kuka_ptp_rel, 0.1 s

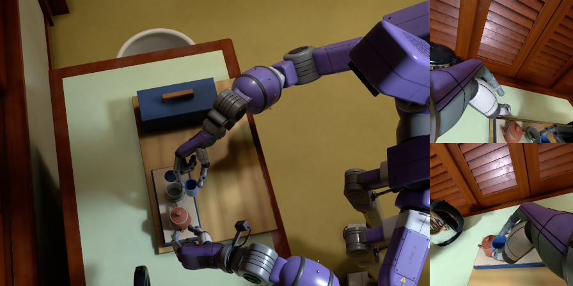R joints 87 9 -50 81 -132 51 -115, 625 153 920, -7 78 -62, 100 9 -1, 17, tips 15 26 124, 15 70 125, 6 45 63, -10 42 56. L joints 78 73 -36 99 80 -41 68, 620 324 1012, 39 -72 -58, -88 -48 0, 10, tips 15 -29 125, 15 -64 125, 6 -43 74, -10 -40 66. Torso joints 345. Base. Camera 482 869 2438, 5 -48 -87, -100 -8 -2

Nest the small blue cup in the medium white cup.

R: PTP_REL {A1 1.08, A2 -0.53, A3 -0.51, A4 -3.33, A5 1.04, A6 -1.67, A7 -0.94}
R: GRIP(1.6)
L: GRIP(9.6)
